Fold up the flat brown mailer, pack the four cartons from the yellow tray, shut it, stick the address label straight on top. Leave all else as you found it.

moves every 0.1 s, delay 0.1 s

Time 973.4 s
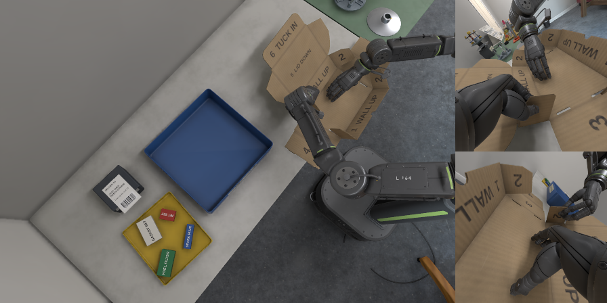C573 R616781394497600498421496439081t513488602i518589604m504590605r489591602l476587586e707728415 L581766373515599491451500413000t513467604i517458606m504457604r489458603l477460592e588706292

L513511490502500503500
L511513491502500505500t504473486i498518491m500504498
Rt500505501m500494502 L508513493
Rm500494502
hold
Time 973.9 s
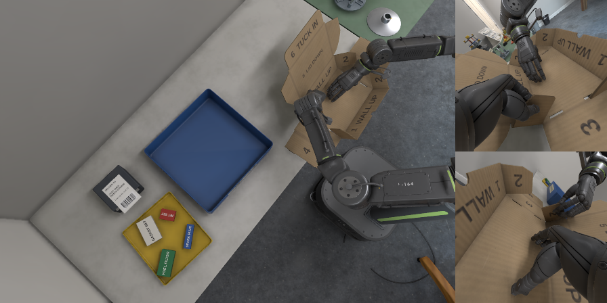C573 R616781393497600498421496439081t512489602i518589604m503590605r489591602l476587586e707728414 L585767371509600495450500413000t513467604i517457606m503458603r489460602l477460592e588707286

hold
hold
Rt501505501
hold
Rm501493501
Rt502504501
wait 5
Rm501493501
hold
hold
hold
hold
Rt502504501
hold
hold
R501505500
R501503500
R501501500
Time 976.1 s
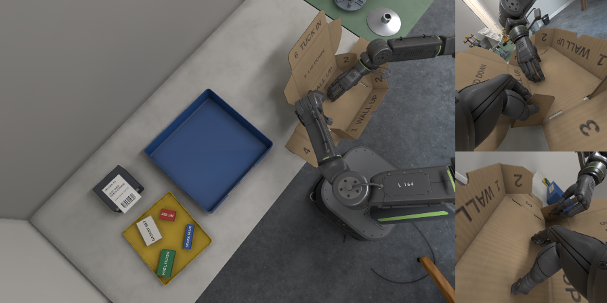C573 R616781394497600498421496439081t512489602i518589604m504589605r489591602l476587586e707728414 L586767370509599495450500413000t514467603i517457606m503458603r489460602l477460592e588707285

R501500500m500495501
R500498499
R500495499t502503500m500498500
R500486499m500501500
R500477500t500499500m500504499
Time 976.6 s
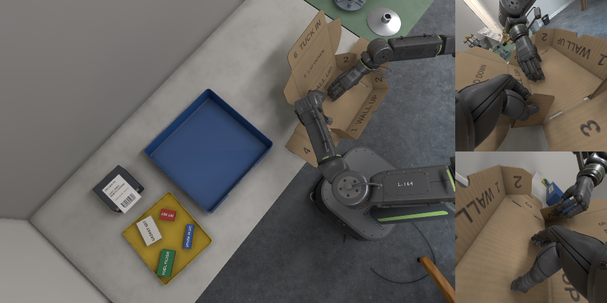C573 R616780394497600497421496439081t514493603i518589604m504584606r489591602l476587586e707728415 L586767371509599495450500413000t514467603i517457606m503458603r489460602l477460592e588707285

R501468501500502500500t499497500m500505499
R502461502500505500500
R506453504500512500500t499498500
R512450508499517500500
R520457514497521500500
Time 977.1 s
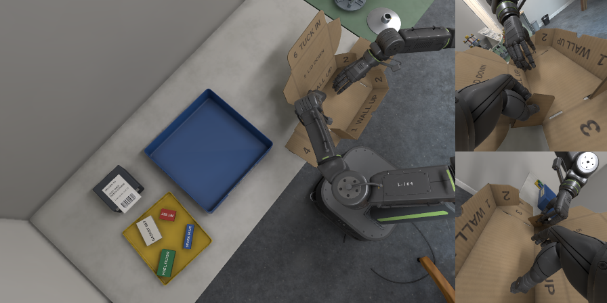C573 R618764395496600498416496446081t513490603i518589604m504589605r489591602l476587586e710725419 L586767371509599495450500413000t514467603i517457606m503458603r489460602l477460592e588707285

R526468521495522500500
R532482527493522501500
R536493531492522502500
R539499533491521502500
R540501533491521502500
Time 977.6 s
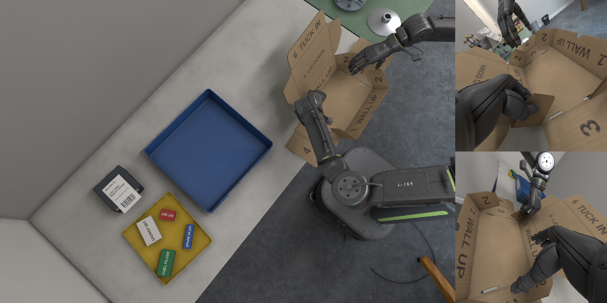C573 R630753405493599491403491476081t513489603i518589604m504590605r489591602l476587586e725723423 L586767371509599495450500413000t514467603i517457606m503458603r489460602l477460592e588707285

R540501533491521503500
R539501533490521503500
R539501533491521503500
R539501533491521502500
R539501533491521502500
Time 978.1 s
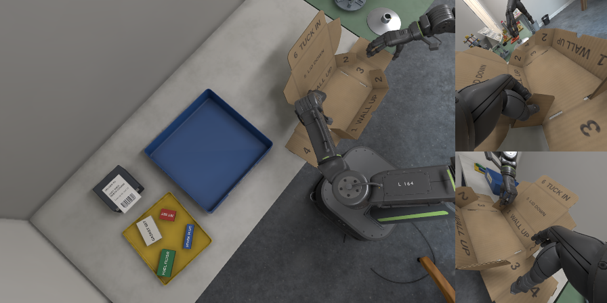C573 R647753419484597480401485508081t513489603i518589604m504590605r489591602l476587586e749716423 L586767371509599495450500413000t514467603i517457606m503458603r489460602l477460592e588707285

R539501532491520502500e541470495
R539503531491520503500
R538507529491521503500
R536521521491520504500
R533536512491519505500
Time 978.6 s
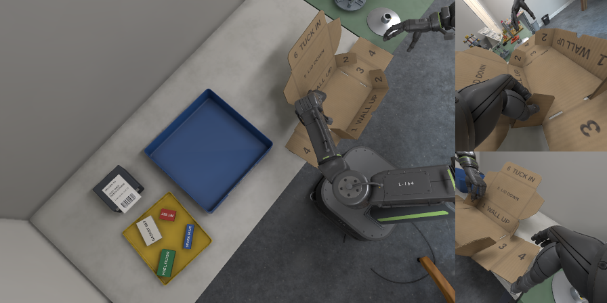C573 R664755432472592473410484540081t513489603i518589604m504590605r489591602l476587586e766703421 L586767371509599495450500413000t514467603i517457606m503458603r489460602l477460592e588707285

R528551502492517506500
R524558495493515507500
R518555492494513506500
R514545492496510504500
R508528495497506502500
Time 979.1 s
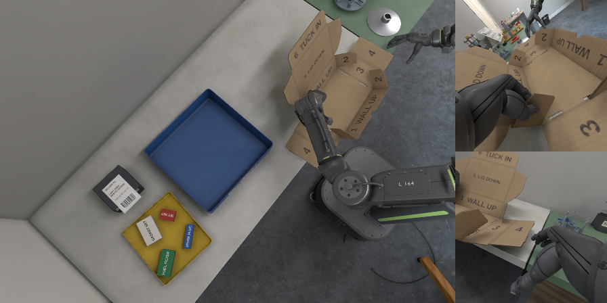C573 R674775433457586471423482561081t513489603i518589604m504590605r489591602l476587586e772705413 L586767371509599495450500413000t514467603i517457606m503458603r489460602l477460592e588707285

hold
R500504499500501500500
hold
R499500499
hold
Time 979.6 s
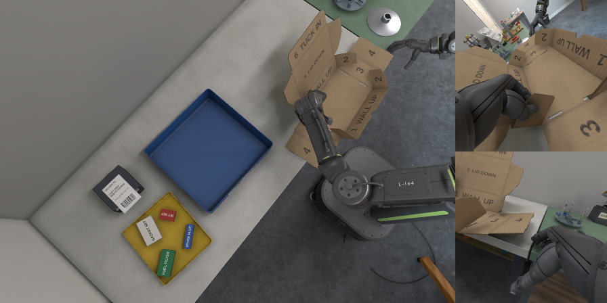C573 R676781432455585471426482564081t513489603i518589604m504590605r489591602l476587586e772707412 L586767371509599495450500413000t514466603i517457606m503458603r489460602l477460592e588707285

hold
hold
hold
hold
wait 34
R492498490500500501500
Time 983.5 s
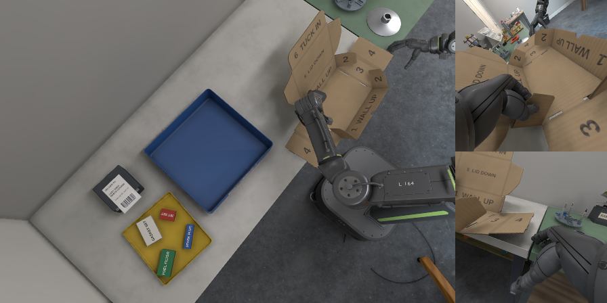C573 R676780432455585471425482564081t513489603i518589604m504590605r489591602l476587586e772707412 L586767371509599495450500413000t514466603i517457606m503458603r489460602l477460592e588707285

R485496482499501501500
R481492476498503503500
R482488475497505504500 L498508496
R483488476498506505500
R483490475498507505500
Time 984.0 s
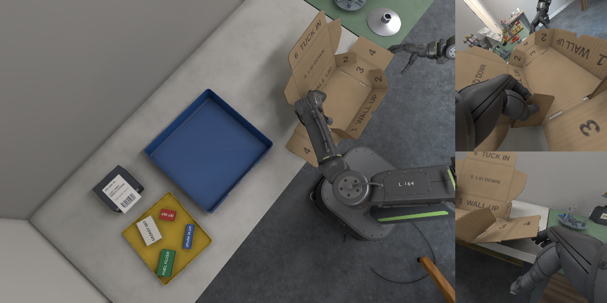C573 R670777425451582471428481567081t513489603i518590604m504590605r489591602l476587586e772717399 L586767371509599495450500413000t514466603i517457606m503458603r489460602l477460592e588707285

R483494474499507504500
R483496473500506503500
R484497474501505503500
R484497474502506502500
R484494475502507503500i500499500
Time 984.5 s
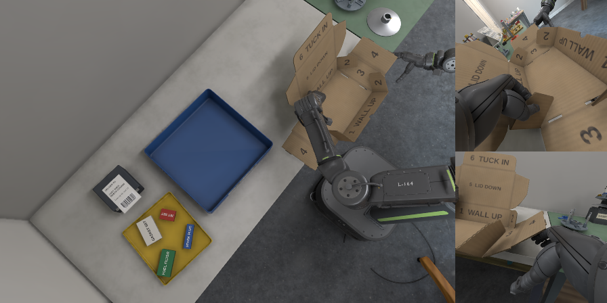C573 R663775414444579475436478574081t513489603i518590604m504590605r489591602l476587586e768727378 L585768370509599494451499413000t515466603i517456606m503458603r490462601l477460592e588707285

R485491476502509503500 L499505498500500500500
R486487477502510503500 L500505497501499500500
R486485478503512503500 L502506496501498501500
R486484479503513502500 L505508495502496504500
R486485480503512502500 L509510494503495508500
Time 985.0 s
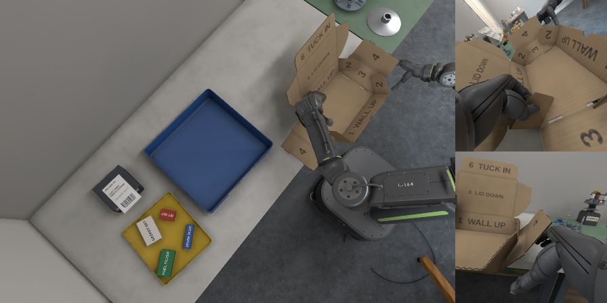C573 R657770405437577486449473581081t513489603i518589604m504590605r489591602l476587586e759732354 L586768370507600496452500412000t515466603i517456606m503458603r490462601l477460592e589707285

R487487481503509503500e478494459 L512512493505492511500r500501500l500501500
R487490482504504504500e491495479 L514514493506490512500
R488493485504499505500e503498498 L514514495506489512500
R491496488504496505500e509500510 L513513497505490510500
R494499493i501499500 L510510499503493506500
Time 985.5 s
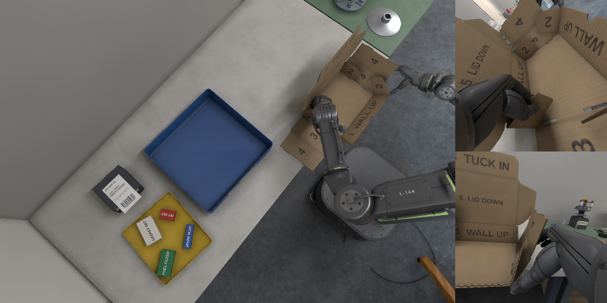C573 R652766398433574496457466584081t512489603i517589604m504590605r489591602l476587586e751730338 L590772368490599503463499407000t514466603i517456606m503459603r489461602l479461592e590708276

R497500497501497502500i501498500 Lr501502499l497499500
R498500499i502498500 Ll495499500
Rt504500500
Ri502498501 Ll492498501
Rt505500500i502497501
